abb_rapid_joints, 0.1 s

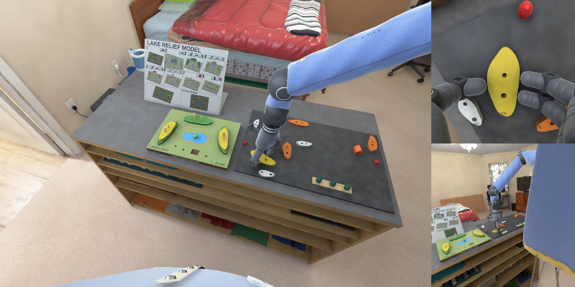R joints 107 21 -132 115 -51 0 -153, 643 -79 16, 0 1 -100, 88 -48 -1, 45, tips 0 -35 159, 15 33 160, -15 33 160. Torso joints 768. Base. Camera 132 11 717, 61 13 -78, 20 -98 0
MoveAbsJ [106.7,20.9,-132.0,115.1,-51.1,0.2,-152.8], vmax, fine, tool0;
g_MoveTo 45.1;
Set_thumb [0.0,-34.8,159.0];
Set_index [15.2,32.9,160.1];
Set_middle [-15.2,32.8,160.0];
Set_torso [767.7];
Set_base [0.0,0.0,0.0];

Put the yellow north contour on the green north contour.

g_MoveTo 41.2;
Set_thumb [0.0,-32.8,159.0];
Set_index [15.2,28.9,160.1];
Set_middle [-15.2,28.8,160.0];
